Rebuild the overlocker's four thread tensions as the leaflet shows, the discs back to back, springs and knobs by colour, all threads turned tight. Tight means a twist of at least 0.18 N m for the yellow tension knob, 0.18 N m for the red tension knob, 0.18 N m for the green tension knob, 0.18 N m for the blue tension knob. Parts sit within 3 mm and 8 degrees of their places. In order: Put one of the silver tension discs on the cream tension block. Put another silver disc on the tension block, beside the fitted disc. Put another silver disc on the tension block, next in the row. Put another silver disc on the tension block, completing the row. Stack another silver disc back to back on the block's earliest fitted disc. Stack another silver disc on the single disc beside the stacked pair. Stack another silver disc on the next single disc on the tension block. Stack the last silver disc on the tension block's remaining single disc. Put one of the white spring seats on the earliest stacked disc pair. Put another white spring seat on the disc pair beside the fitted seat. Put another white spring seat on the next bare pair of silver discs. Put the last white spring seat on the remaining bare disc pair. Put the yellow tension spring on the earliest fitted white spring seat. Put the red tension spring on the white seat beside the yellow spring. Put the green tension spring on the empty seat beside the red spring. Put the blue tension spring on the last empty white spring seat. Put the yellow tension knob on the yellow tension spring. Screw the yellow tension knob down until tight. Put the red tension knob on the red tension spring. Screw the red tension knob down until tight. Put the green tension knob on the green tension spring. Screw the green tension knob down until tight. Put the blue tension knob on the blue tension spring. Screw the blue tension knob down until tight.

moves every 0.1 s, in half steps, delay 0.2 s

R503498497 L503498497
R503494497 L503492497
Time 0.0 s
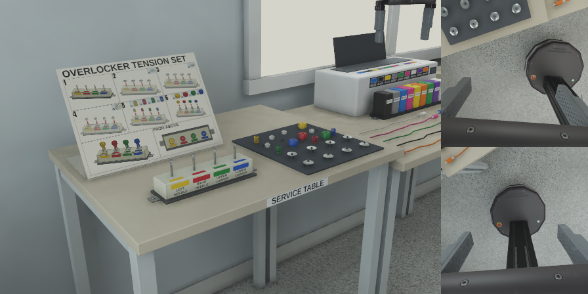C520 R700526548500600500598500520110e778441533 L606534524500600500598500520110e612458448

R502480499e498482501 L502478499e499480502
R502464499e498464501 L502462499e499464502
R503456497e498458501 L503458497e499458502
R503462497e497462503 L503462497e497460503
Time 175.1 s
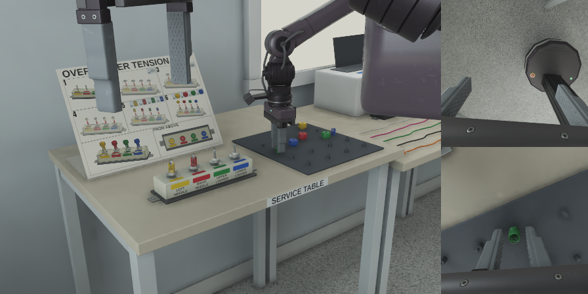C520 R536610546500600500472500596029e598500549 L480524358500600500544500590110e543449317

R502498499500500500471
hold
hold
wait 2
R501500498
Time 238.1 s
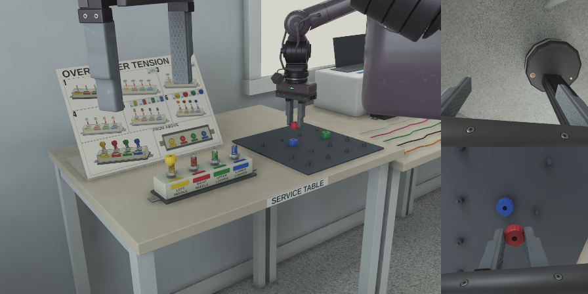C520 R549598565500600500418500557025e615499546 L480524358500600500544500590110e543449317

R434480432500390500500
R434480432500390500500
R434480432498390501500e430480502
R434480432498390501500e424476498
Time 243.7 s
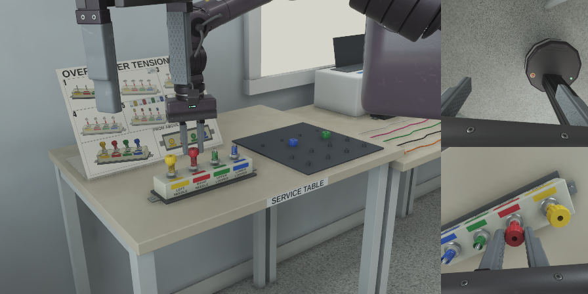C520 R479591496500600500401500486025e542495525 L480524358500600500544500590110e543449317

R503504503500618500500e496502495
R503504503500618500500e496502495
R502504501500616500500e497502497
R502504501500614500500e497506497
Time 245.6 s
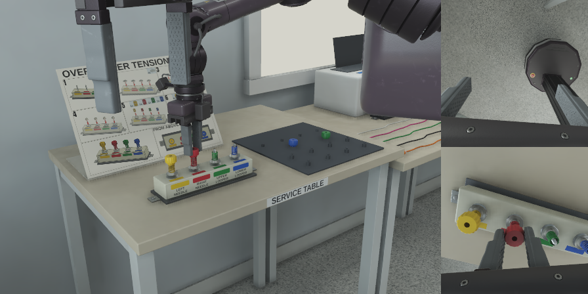C520 R479591496500600500556500583025e542499526 L480524358500600500544500590110e544449317

R502498501500500500511
hold
hold
hold
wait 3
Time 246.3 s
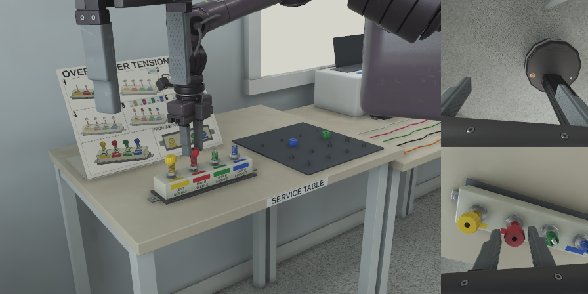C520 R479591496500600500556500583036e542499526 L480524358500600500544500590110e544449317

R504502499500468500500
R504504499500420500500e490472488
R504504501500392500500e487458483
R502500501500386500500
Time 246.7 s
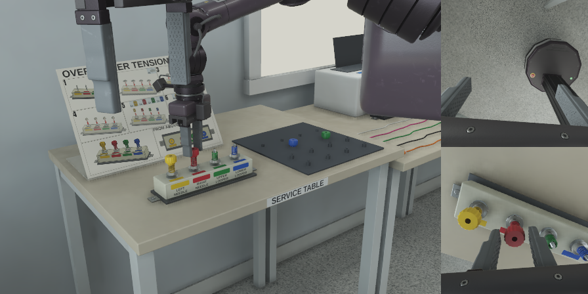C520 R479592496500600500540500592036e542498526 L480524358500600500544500590110e544449317

R502500499500384500500
R502500501500384500500
R502498501500384500500
R504498501500384500500
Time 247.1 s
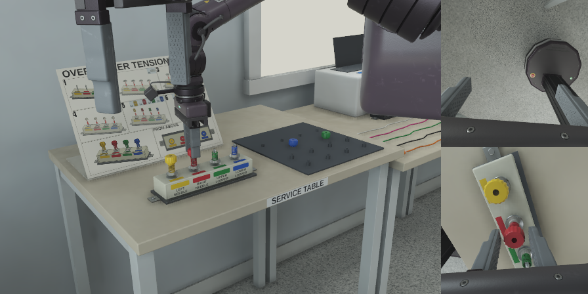C520 R479592496501600500455500589036e540491524 L480524358500600500544500590110e544449317

R504500501500384500500
R504500501498386501500
R502498501498386501500e496494493
R502500501500384500500e498506499
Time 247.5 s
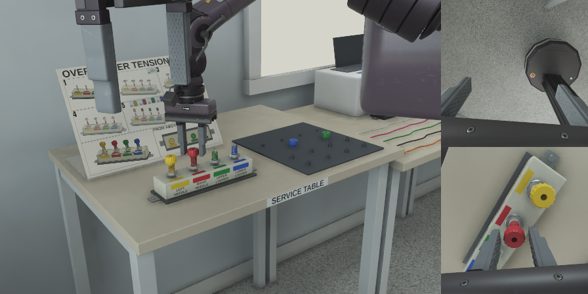C520 R479592496501600500402500522036e539486521 L480524358500600500544500590110e544449317

R502500501500384500500e498508499
R502500501500384500500e497502497
R502498501500384500500e497500497
R502498499498384501500e498502499
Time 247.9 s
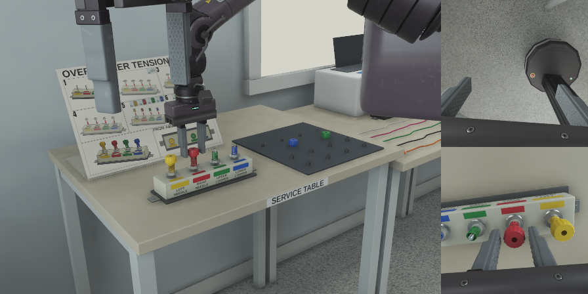C520 R479592496501600500421501438036e539485521 L480524358500600500544500590110e544449317

R502500499498384501500e500502500
R502500501500384500500e496500495
R504500501500386500500e497502497
R502498501498384501500e498504499
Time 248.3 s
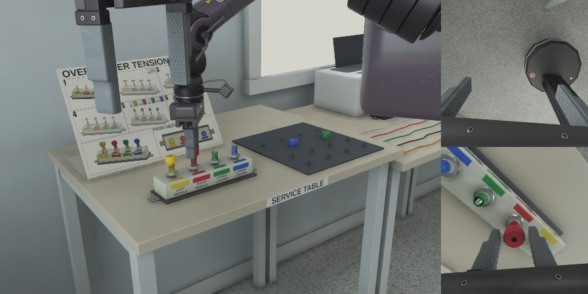C520 R479593496501600500498500400036e539485521 L480524358500600500544500590110e544449317

R502500501498384501500e500500500
R502500501501384502500e497500497
R504500499500384500500e497502497
R502498499500386500500e496498495
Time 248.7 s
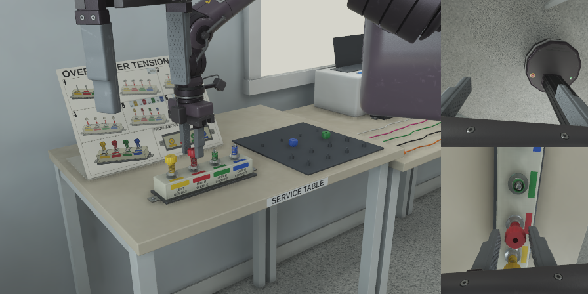C520 R479593496500600500576500435036e539485521 L480524358500600500544500590110e544449317

R502500501500384500500
R502500501500384500500
R504498501500416500500
R504498501500464500500
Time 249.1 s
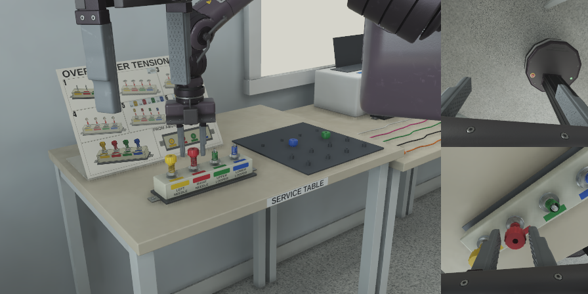C520 R479593496500600500598500518036e539483519 L480524358500600500544500590110e544449317

hold
hold
R502498501500500500500
R502498501500500500464
hold
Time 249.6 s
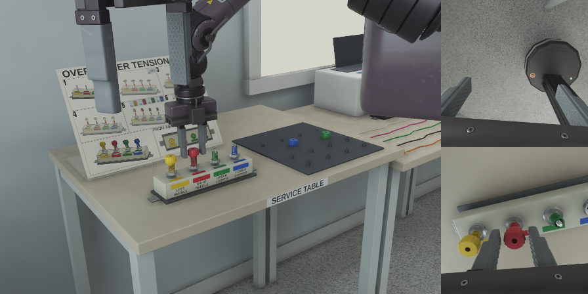C520 R479593496500600500590500544036e538480518 L480524358500600500544500590110e544449317

hold
hold
hold
hold
hold
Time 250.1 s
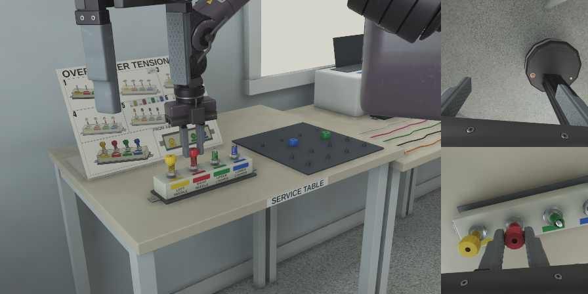C520 R479593496500600501590499544025e538480517 L480524358500600500544500590110e544449317

R502500499498530501500
R502500499498578501500
R502500499500608500500
R502500499500614500500
R502500499501616502500
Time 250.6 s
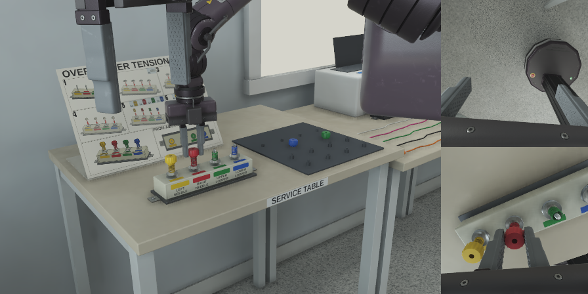C520 R479593496501600500598499517025e538482519 L480524358500600500544500590110e544449317

R502500499501616502500
R502500499500616500500
R502500499501616502500
R500500500501616502500
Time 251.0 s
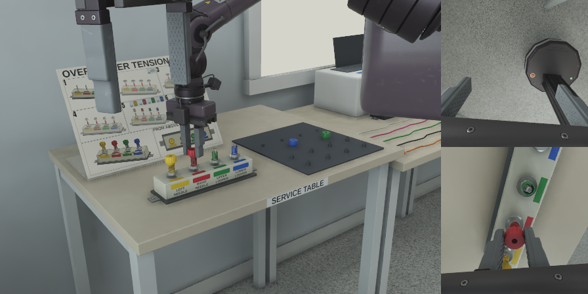C520 R479593496501600500576500435025e540489523 L480524358500600500544500590110e544449317

R501500502500616500500e501524504
R501500502501616502500
R501500502501616502500e498508499 Le495498504
R501500502500616500500e496498495
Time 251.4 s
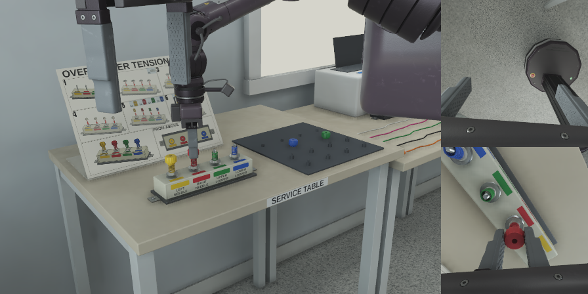C520 R479593496501600500498500400025e541496525 L480524358500600500544500590110e544449317

R501500502502614499500e494502495
R501500502502616499500e494498495
R501500502500616500500e497498497
R501500502502616499500e494498495
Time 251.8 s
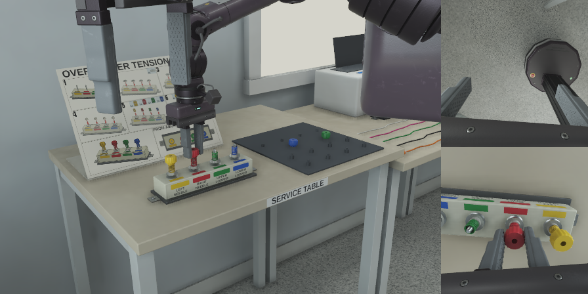C520 R479593496500600500421500438025e542497526 L480524358500600500544500590110e544449317

R502500501502616499500e495500497
R502500501500614500500e497502497 Le493496498
R502500501500614500500e496498495 Le494502500
R502500501500616500500e498500499
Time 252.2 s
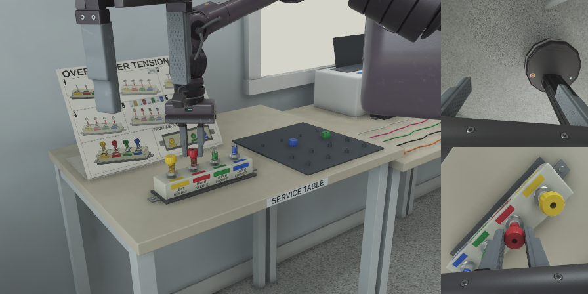C520 R479593496500600500403500522025e542497525 L480524358500600500544500590110e544448317

R502500501500616500500e496502495 Le494502502
R502500501500616500500e497500497
R502500501500616500500e497500497
R502500501500616500500
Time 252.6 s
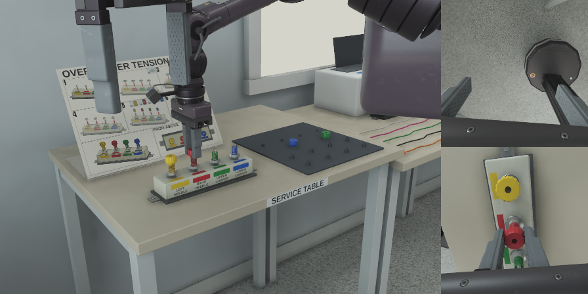C520 R479593496500600500455500589025e542496526 L480524358500600500544500590110e543449316

R502500501500616500500
R502500501500586500500
R502500501500536500500
R502500501500508500500
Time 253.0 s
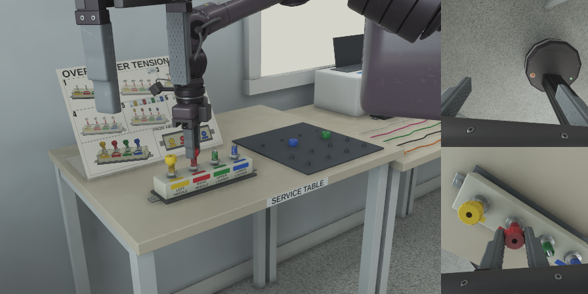C520 R479593496500600500541500591025e542499526 L480524358500600500544500590110e543449316

hold
R502500501500500500511
hold
hold
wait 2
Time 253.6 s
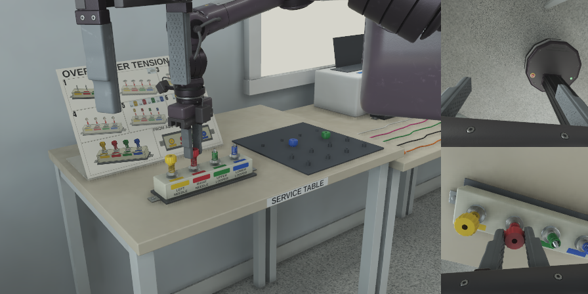C520 R479593496500600500556500583025e542501526 L480524358500600500544500590110e543449316

hold
hold
R504498499500468500500e493486496
R504498501500422500500
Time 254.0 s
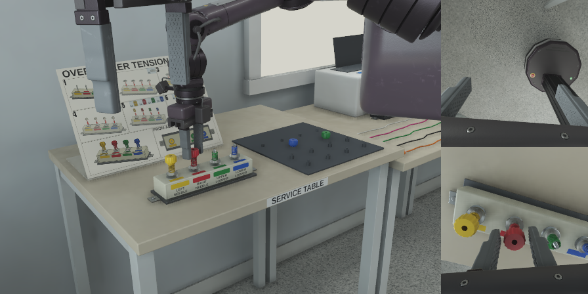C520 R479593496500600500556500583036e542501526 L480524358500600500544500590110e543449316

R502498499500394500500
R502500499500386500500e490474488
R502498501500384500500
R502498501500384500500
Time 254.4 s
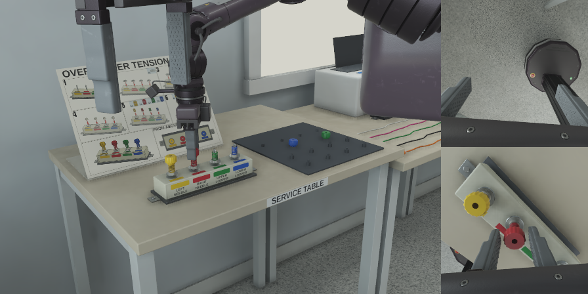C520 R479593496500600500498500600036e542497526 L480524358500600500544500590110e544449316

R504498501500384500500e492474488
R504498501500384500500
R502498501500384500500e491472484
R502500501500386500500
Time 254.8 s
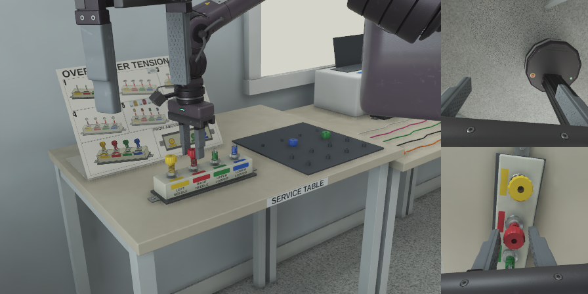C520 R479593496500600500421500561036e540491523 L480524358500600500544500590110e544449316

R502498499500386500500e492484486
R502498499498384501500e497500497
R504500501498384501500e501506502
R505500503500386500500e497502497
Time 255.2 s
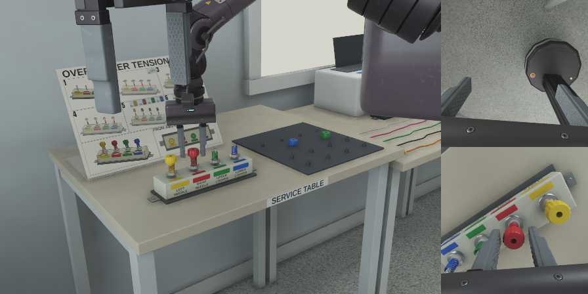C520 R479593496500600500403500478036e539485521 L480524358500600500544500590110e544449316

R503498503500386500500e497502497
R500498500500384500500e498504499
R502500499500384500500e497502497
R504498501500384500500e496498495
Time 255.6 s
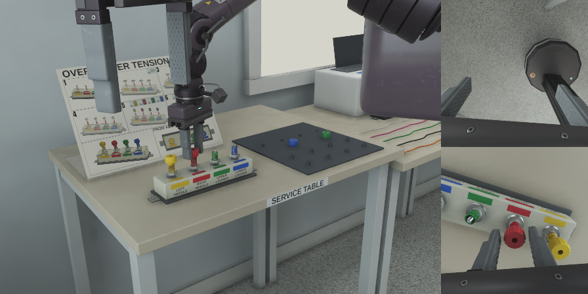C520 R479593496500600500455500411036e539485521 L480524358500600500544500590110e544449316

R504498501500384500500e500502500
R502498501498384501500e498504499
R502500501498384501500e497500497
R502500501500384500500e497502497
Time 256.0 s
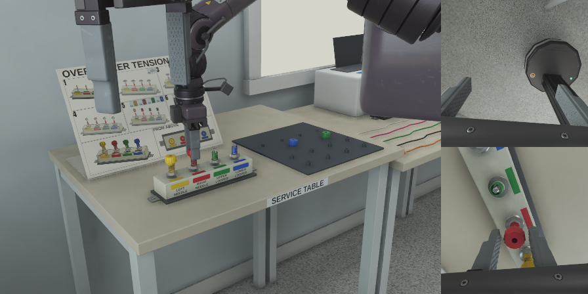C520 R479593496500600500541500409036e539485521 L480524358500600500544500590110e544449316

R502498499500384500500e498506499
R502498499500384500500
R504498501500384500500
R502498501500386500500
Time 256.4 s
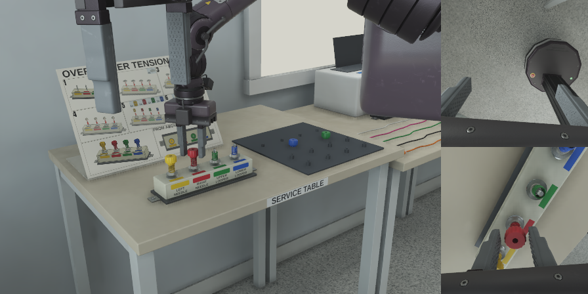C520 R479593496500600500597500474036e539486521 L480524358500600500544500590110e544449316

R502498501498416501500
R504498501498462501500
R504500501500492500500
R502500501
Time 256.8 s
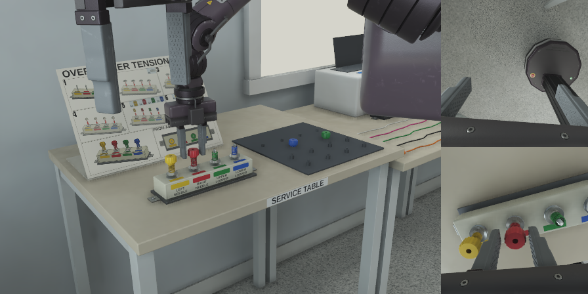C520 R479593496500600500590500543036e538480518 L480524358500600500544500590110e544449316

R502498501500502500464
hold
hold
hold
hold
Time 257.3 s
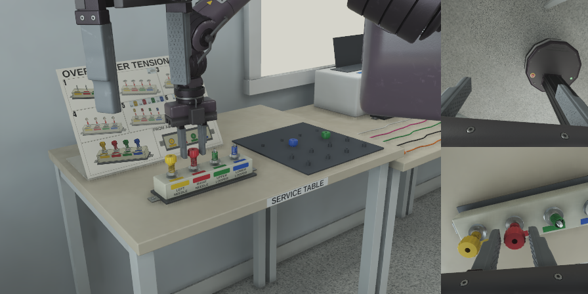C520 R479593496500600500590500544036e538480517 L480524358500600500544500590110e543449316

R502500501
hold
R502500501500530500500
R502500501500578500500
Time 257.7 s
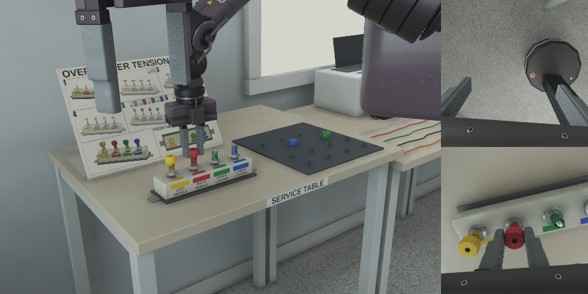C520 R479593496500600500590500544025e538480517 L480524358500600500544500590110e543449316

R502500501500606500500
R502500501500614500500
R502500501500616500500
R502500501500616500500
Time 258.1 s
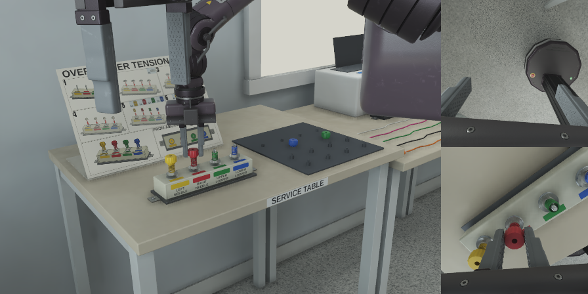C520 R479593496500600500600500496025e539484520 L480524358500600500544500590110e543449316

R502500501500616500500
R502500501500616500500
R502500501500616500500
R502500501502616499500
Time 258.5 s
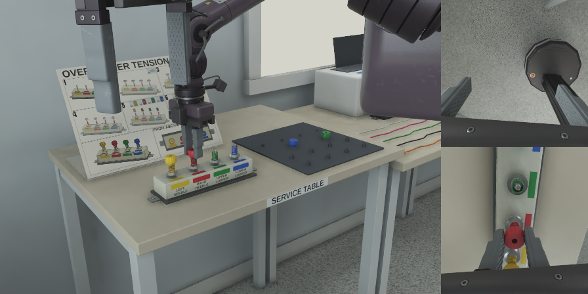C520 R479593496500600500560500420025e541491524 L480524358500600500544500590110e543449316

R502500501502616499500e498514501
R502500501500616500500e498504499
R502500501500616500500e496498495 Le492496500
R502500501500614500500e498504494
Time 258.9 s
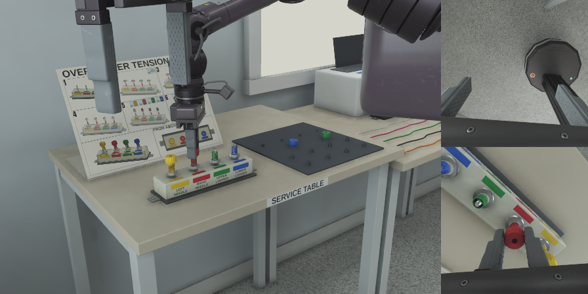C520 R479593496500600500476500403025e542497525 L480524358500600500544500590110e543449316

R502500501500614500500e496502495 Le497502503
R502500501502616499500
R502500501502616499500e495504497
R502500501500616500500e494496493 Le494498502
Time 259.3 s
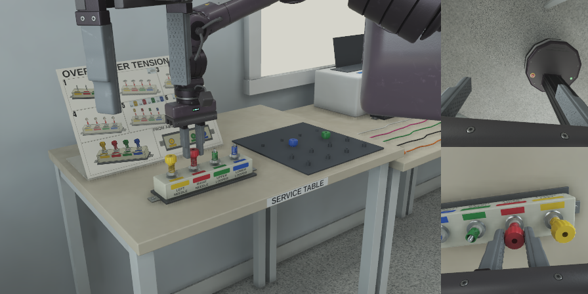C520 R479593496500600500410500457025e542497526 L480524358500600500544500590110e543449316

R502500501500616500500e497500497
R502500501500616500500e494500495 Le494498500
R502500501500616500500e496502495 Le494500500
R502500501500616500500e496500495 Le494502502
